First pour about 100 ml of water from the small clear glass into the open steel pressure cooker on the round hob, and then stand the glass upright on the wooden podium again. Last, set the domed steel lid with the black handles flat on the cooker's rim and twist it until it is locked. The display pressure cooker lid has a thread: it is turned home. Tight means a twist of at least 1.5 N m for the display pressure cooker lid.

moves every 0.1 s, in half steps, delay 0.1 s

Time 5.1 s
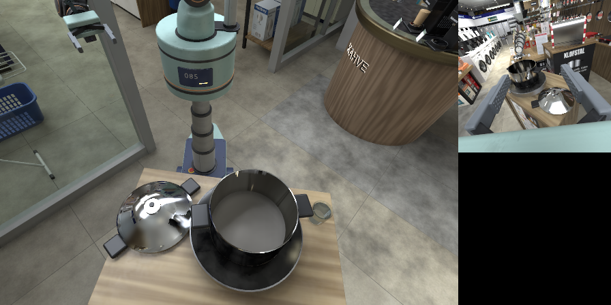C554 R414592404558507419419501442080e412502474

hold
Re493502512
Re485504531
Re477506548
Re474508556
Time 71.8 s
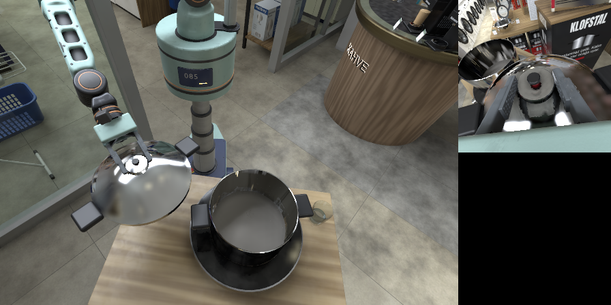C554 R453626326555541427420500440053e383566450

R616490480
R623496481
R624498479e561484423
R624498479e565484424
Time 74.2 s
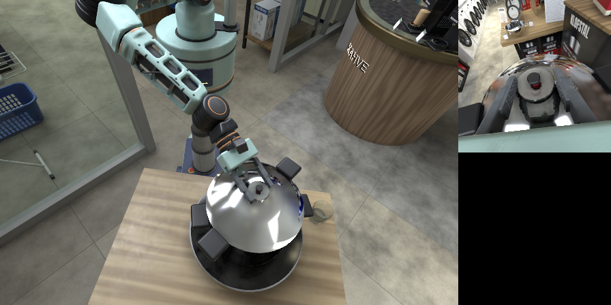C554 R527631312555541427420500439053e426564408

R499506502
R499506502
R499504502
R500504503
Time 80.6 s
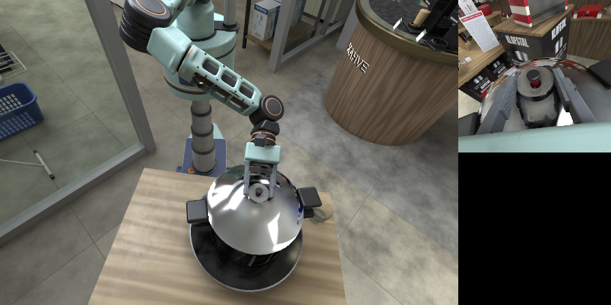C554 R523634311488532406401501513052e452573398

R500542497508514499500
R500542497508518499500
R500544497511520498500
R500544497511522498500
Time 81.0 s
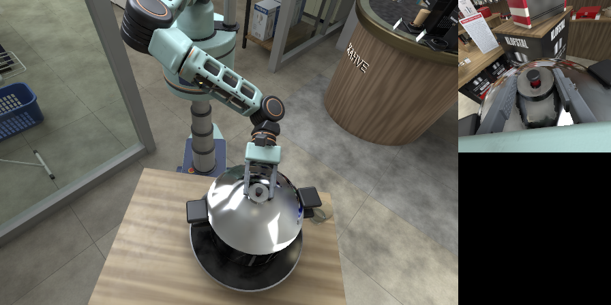C554 R523634311486531406401501515052e453574397

R498544499511520498500
R497544498511518498500
R497544498511520498500
R497544498511520498500
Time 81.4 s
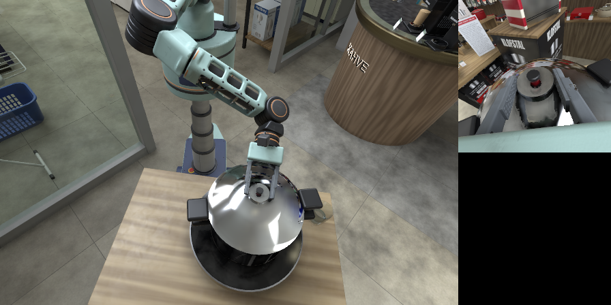C554 R524634311482531407402501519053e455574397

hold
hold
hold
hold
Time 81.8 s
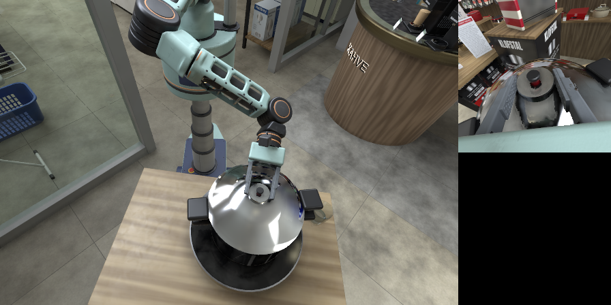C554 R524634311479531407403501522053e457575397

R498540499
R497538498511512498517
R497536498
R497534498
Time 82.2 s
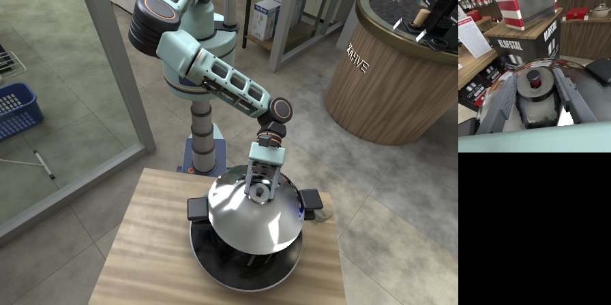C554 R523634311479531407403501523053e457575397

R497530498
R495526496511508498518
R491516499
R483504500
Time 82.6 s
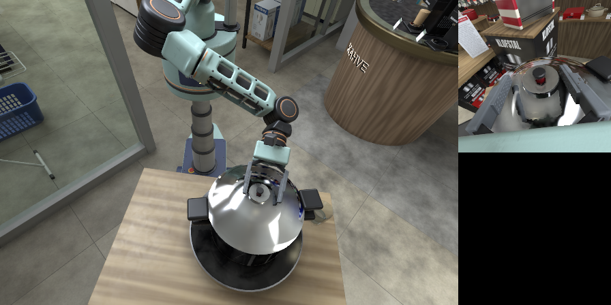C554 R526634312475532409404500526077e460575396

R485480511
R492456524
R507436545
R514436559501500498500
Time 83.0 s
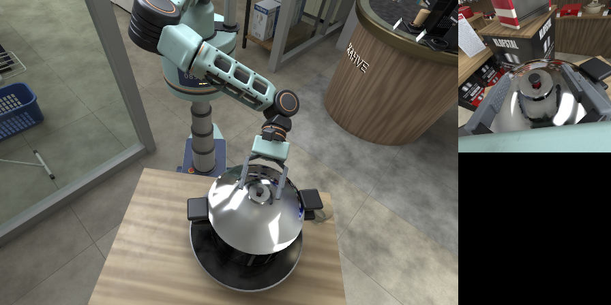C554 R524629314474535410404501528080e458571397

R512440565
R512442568
R515446565
R516452559
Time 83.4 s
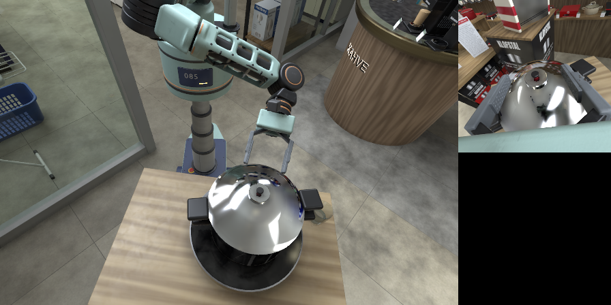C554 R526618326475536410404501527080e456563398

R510466544
R504476528
R502488514
hold
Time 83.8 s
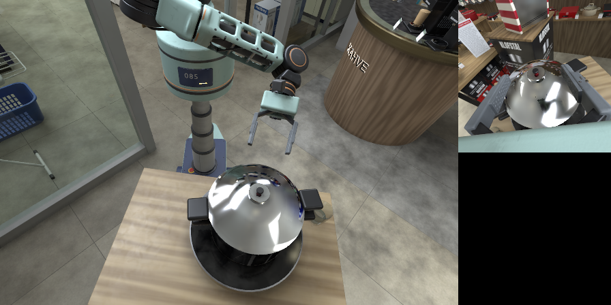C554 R528611334475536410404501528080e456557399

hold
hold
hold
R499500502
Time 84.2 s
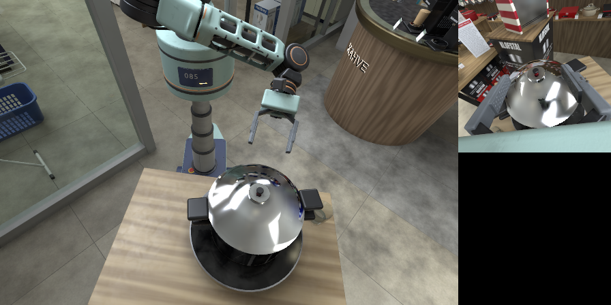C554 R528611334474536410404501528080e456557400

hold
hold
hold
hold
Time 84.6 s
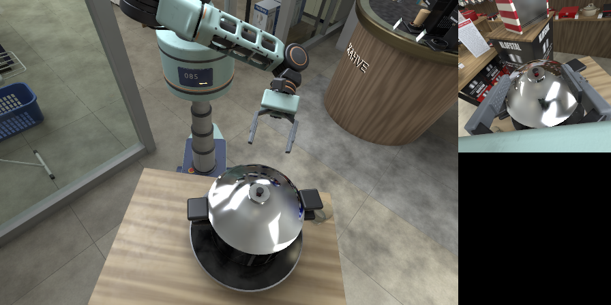C554 R528611334474536410404501528080e456557400

hold
hold
hold
hold
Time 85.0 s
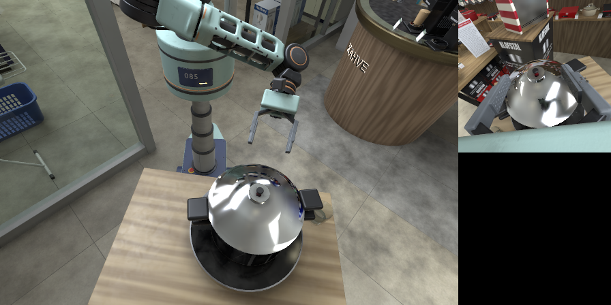C554 R528611334474536410404501528080e456557400

hold
hold
hold
hold
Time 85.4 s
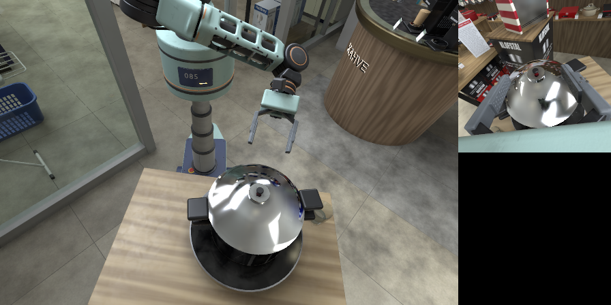C554 R528611334474536410404501528080e456557400

hold
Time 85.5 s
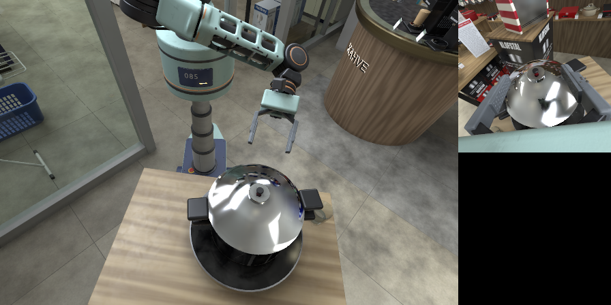C554 R528611334474536410404501528080e456557400

hold
hold
hold
hold
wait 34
done
